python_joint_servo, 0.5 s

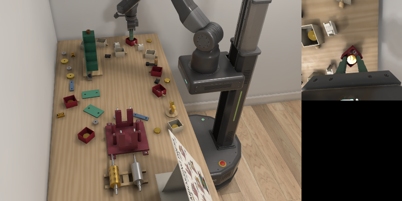R joints 45 54 81 -1 45 -40, 394 -428 49, 0 -1 -100, -8 -100 1, 30. Torso joints 487. Base. Camera 628 1317 1097, -15 -73 -67, -98 19 2
arm.servo_j([0.784, 0.935, 1.421, -0.010, 0.782, -0.701])
arm.gripper.move(0.030)
torso.move(0.487)
base.move(0.000, 0.000, 0.000)

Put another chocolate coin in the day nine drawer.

arm.servo_j([0.784, 0.974, 1.422, -0.010, 0.742, -0.700])
arm.gripper.move(0.028)
